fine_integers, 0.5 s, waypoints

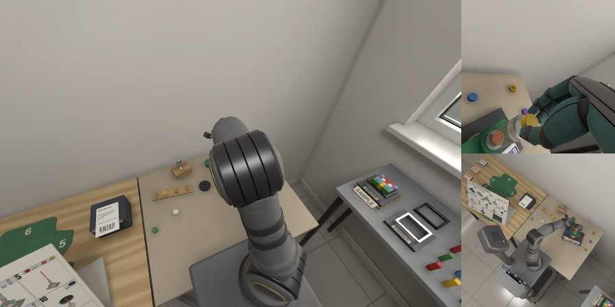R 486 -111 196, 4 -1 -100, 57 -82 3, 16, tips 13 25 105, 18 54 105, 4 53 105. Base. Camera 12 127 749, 62 -27 -74, -40 -92 0
48595,-11053,19580,29739,9366,522,1599,1327,2469,10460,1797,5356,10540,353,5298,10543,0,0,0

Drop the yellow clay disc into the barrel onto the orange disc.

48585,-11069,18661,30151,7856,490,187,1462,3161,10267,1768,5013,10427,370,5057,10553,-46,-6,0
